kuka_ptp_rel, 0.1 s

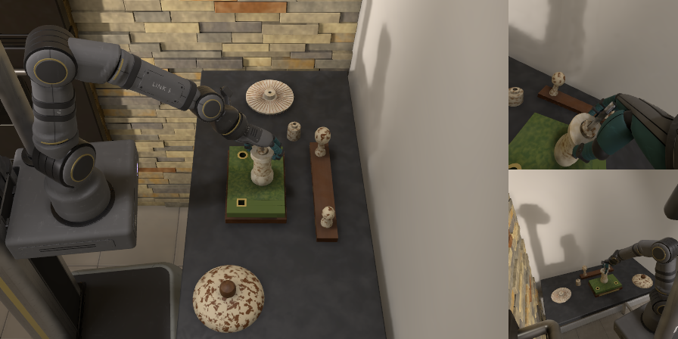R joints -51 4 -46 126 -26 14 58, 492 42 149, 11 21 -97, 91 -41 2, 50, tips 13 6 105, 20 69 105, 6 69 105. Torso joints 531. Base. Camera 383 -779 1134, 7 61 -79, 99 -11 0

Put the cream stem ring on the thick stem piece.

PTP_REL {A1 0.04, A2 0.01, A3 0.04, A4 -0.01, A5 0.06, A6 -0.01, A7 -0.06}
GRIP(34.8)
